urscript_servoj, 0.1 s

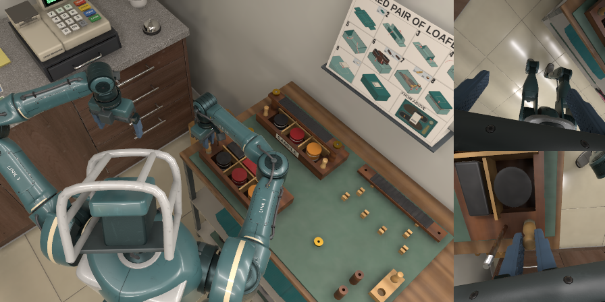R joints 91 5 -90 65 -89 91 -5, 528 15 114, 0 0 -100, -90 43 0, 16. L joints 149 48 -117 108 131 -98 54, 356 216 344, 0 0 -100, 0 -100 0, 110. Torso joints 386. Base. Camera -206 -276 1254, 53 16 -83, 28 -96 0
servoj([1.5880, 0.0847, -1.5624, 1.1313, -1.5586, 1.5852, -0.0805]) # right
rq_move(217) # right
servoj([2.6029, 0.8359, -2.0349, 1.8909, 2.2916, -1.7122, 0.9468]) # left
rq_move(0) # left
set_torso([0.386])
set_base([0.000, 0.000, 0.0000])

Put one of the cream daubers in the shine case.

servoj([1.5783, 0.0851, -1.5673, 1.1317, -1.5647, 1.5756, -0.0807]) # right
rq_move(254) # right
set_base([0.000, 0.000, 0.0001])
